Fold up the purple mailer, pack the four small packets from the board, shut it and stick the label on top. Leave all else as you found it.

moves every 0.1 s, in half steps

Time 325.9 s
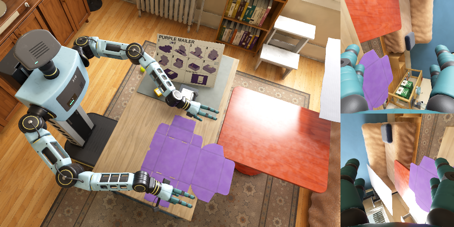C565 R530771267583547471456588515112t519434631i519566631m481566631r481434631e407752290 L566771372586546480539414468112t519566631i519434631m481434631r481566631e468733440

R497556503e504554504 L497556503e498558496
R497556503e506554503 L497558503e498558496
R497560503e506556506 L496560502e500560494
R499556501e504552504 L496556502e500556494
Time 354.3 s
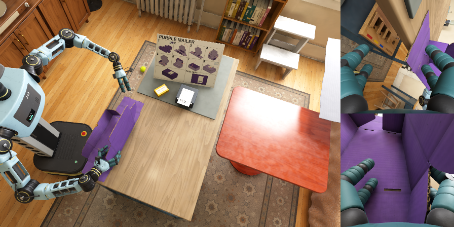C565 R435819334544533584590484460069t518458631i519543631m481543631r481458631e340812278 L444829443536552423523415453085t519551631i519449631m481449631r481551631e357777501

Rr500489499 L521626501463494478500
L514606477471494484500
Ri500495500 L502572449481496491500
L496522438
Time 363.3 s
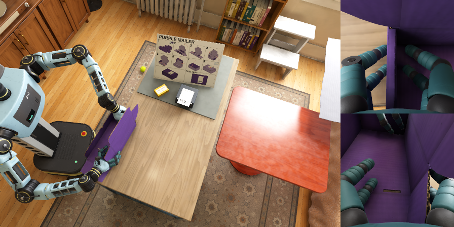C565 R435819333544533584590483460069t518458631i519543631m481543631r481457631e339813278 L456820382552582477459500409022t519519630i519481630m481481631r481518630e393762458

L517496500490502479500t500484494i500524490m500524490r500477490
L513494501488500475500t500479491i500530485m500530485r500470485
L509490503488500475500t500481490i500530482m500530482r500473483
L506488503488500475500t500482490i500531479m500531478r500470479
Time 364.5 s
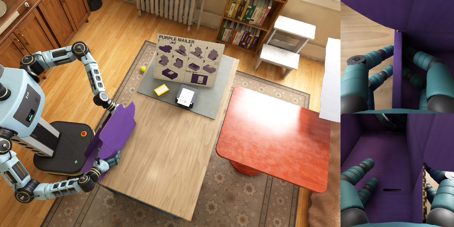C565 R435818333543533584590484460068t518458631i519542631m481543631r481458631e340812278 L457816382571563467458500409003t519510627i519490628m481490628r481509627e390765466

hold
L510504501t500486492i500525484m500525485r500475484
Rr500484499 L510504501504500496500t500494497i500510495m500510495r500490495
L510506504510500493500t500501500i500499500m500499500r500501500
L511510505512500490500
L510516507515500490500
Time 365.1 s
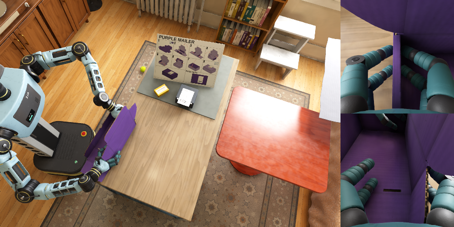C565 R435819334543533584590484460069t518458631i519543631m481543631r481456631e340813279 L458817383572562470458504409007t519511628i519488629m481489628r481512628e390765465

L507520504511500491500e497488506
L506524503t500499500i500502499r500496499e497490506
L506526503i500503499e496494510
Lr500494498e495500514
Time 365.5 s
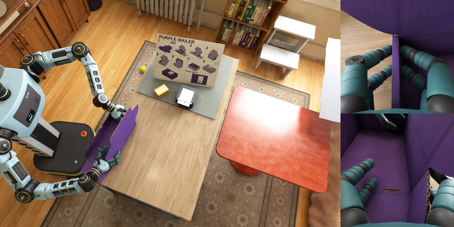C565 R435819334544533584590483460070t518458631i519543631m481543631r481457631e340813279 L458817383574561472458510410007t519511628i519488629m481489628r481513629e391764464

Li500504499r500493498
hold
L509524503t500499499r500492497
L509526503i500505498r500492497
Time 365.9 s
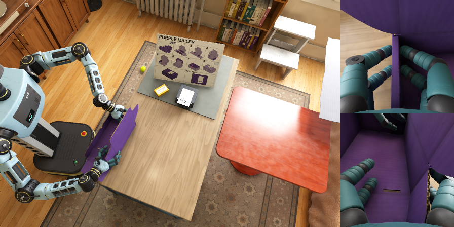C565 R435819334544533584590483460070t518458631i519544631m481543631r481457631e340813279 L458817383573562473458510410007t519511628i519488629m481489628r481513629e391764464

Rr500486498 L509528503r500491496
L507530504t500499500r500491496
Ri500499499 L507532504i500506498r500490496
Lr500490496
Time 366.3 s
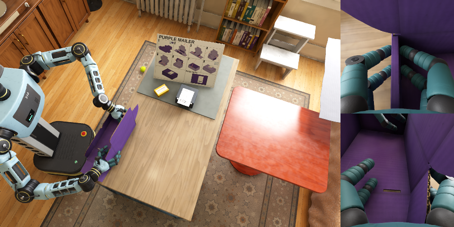C565 R435819334544533584590483460070t518458631i519544631m481543631r481457631e340813279 L457818383573563473458510410007t519511628i519488629m481489628r481512628e391764463

L509532505t500499500r500489496
Ri500498500 Li500507497
L509532505500500494500r500489495
Li500508497r500488495
hold
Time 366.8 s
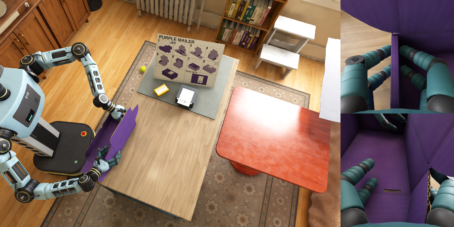C565 R435819334544533584590483459070t518458631i519544631m481543631r481457631e340813279 L457818383572563473458509410007t519510628i519488629m481489628r481512628e391764463

Ri500497500 Lt500499499r500487494
L506528506499500499500t500504502i500501500m500497502r500499500
L502522507497498506500t500500501i500507498m500504499r500494498
Ri500497501 L496514507495498514500t500495499i500514495m500512496r500487495
L493504507495498520500t500491497i500516493m500515494r500484494
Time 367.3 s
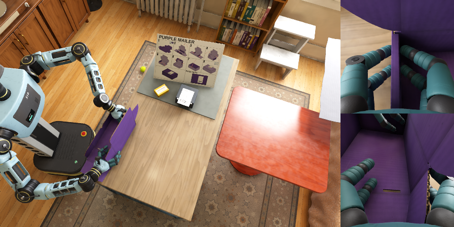C565 R435819334544533584590483459069t518458631i519543631m481543631r481456631e340813279 L457819383569567473458507409006t519511629i519488629m481490628r481512629e391763463

L489500506493498519500t500487494i500523488m500521489r500476488
Rr500487499 L492500503495500514500t500480488i500534477m500531478r500465476
L497500500i500533477
Rr500488499
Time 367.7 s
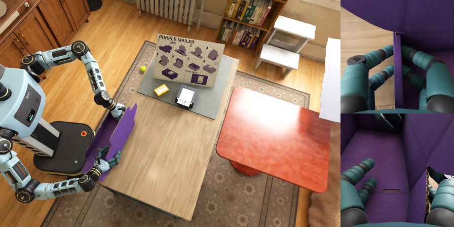C565 R435819334543533584590484460068t518458631i519542631m481543631r481455631e340813278 L455818384564571472459500409003t519509628i519490628m481491628r481510629e390762465

Ri500499500 Lr500467476
Ri500501500r500489499
Rr500489500 L499502499500498503500m500531477
Rr500490500 L492502503500494503500
L486500506500490503500
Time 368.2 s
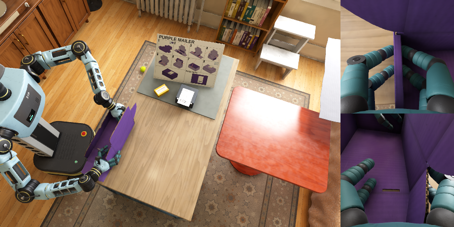C565 R435819334543533584590484460068t518458631i519542631m481543631r481455631e340813278 L455818384564571472460500409003t519509628i519490628m481491628r481510629e390762465

L480500509501488501500
Rr500491499 L482502508501488501500
Rr500492499 L489506503
L496508499t500489495i500519490m500519490r500480489
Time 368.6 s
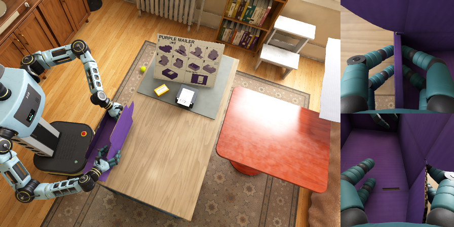C565 R435819334543533584590484460068t518458631i519542631m481543631r481454631e340813278 L451818386566571477466501406003t519509628i519490628m481491628r481510629e390762467

Rr500494500 Lt500499499i500502499m500502499r500498499
Rr500495500 Lt500502500i500498500m500498500r500502500
Lt500504500i500496500m500496500r500504500
Rr500496500
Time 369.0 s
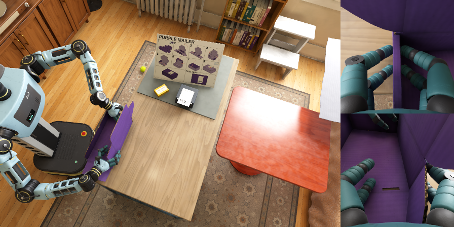C565 R435819334543533584590484460068t518458631i519542631m481543631r481454631e340813278 L451818386566571477467501406009t519512628i519487629m481487629r481512630e390762466

hold
Rr500497500
Lr500501500
Rr500498500
hold
Rr500499501 Li500501499
hold
Rr500500501
Li500502499
Lm500501499
Rr500501500 Li500502500
L506506497
hold
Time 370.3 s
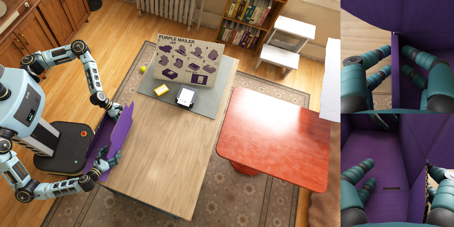C565 R434819334543533584590484460068t518458631i519542631m481543631r481455631e340813279 L451818386566572477467501406013t519514628i519485629m481486628r481515630e390762466

Rr500502501
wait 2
Rr500503501 L497500503499496499500t500512502i500489501m500487501r500513501
L490490507497494497500t500526503i500471502m500469502r500526502
L492462509503494511500t500534503i500460501m500462502r500534502
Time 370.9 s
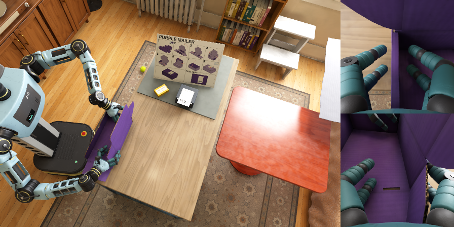C565 R434819334543533584590484460068t518458631i519542631m481543631r481455631e340813279 L449817387567571478468500405044t519530631i519470631m481470631r481529631e390762467

Rr500504501 L497434506509496528500t500526501i500471501m500472501
Rm500499501 L503414503515498545500i500485500m500486500r500516499
Rr500504500 L500410497514494552500
L491432483501460554500t500502500e504438446
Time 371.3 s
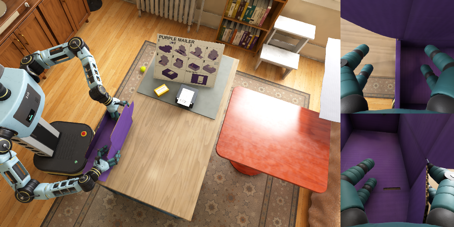C565 R434819334543533584590484460068t518458631i519542631m481543632r481456631e340813279 L449806388554583484471500404085t519550631i519449631m481450631r481550631e390755464

Rr500505500 L482462472490420551500e508450430
L476486464481386549500t500501500
Rm500501500 L474498461479368546500
Rm500501499 L474502461480364544500
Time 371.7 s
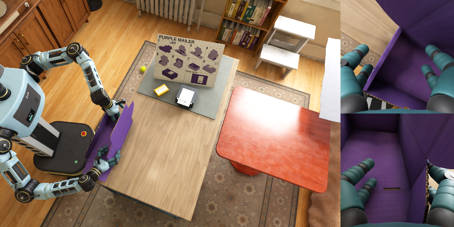C565 R434819334543533584590484460068t518458631i519542631m481542632r481456631e340813279 L443800383530595500533489406086t519551631i519449631m481449631r481551631e392751450

L475504462480362544500
Rr500506500 L476504464480362544500
Rr500506501 L481508465480370542500
L487532471487406531500
